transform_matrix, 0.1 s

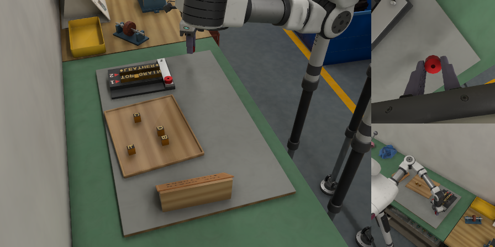R 526 -306 79, 0 -1 -100, -49 -87 1, 26. Base. Camera 822 780 772, -17 -71 -68, -96 26 -3
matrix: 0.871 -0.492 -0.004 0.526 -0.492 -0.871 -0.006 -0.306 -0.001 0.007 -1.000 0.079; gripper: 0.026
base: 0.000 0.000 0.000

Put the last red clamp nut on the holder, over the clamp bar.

matrix: 1.000 -0.025 -0.001 0.556 -0.025 -1.000 -0.008 -0.310 -0.001 0.008 -1.000 0.079; gripper: 0.000
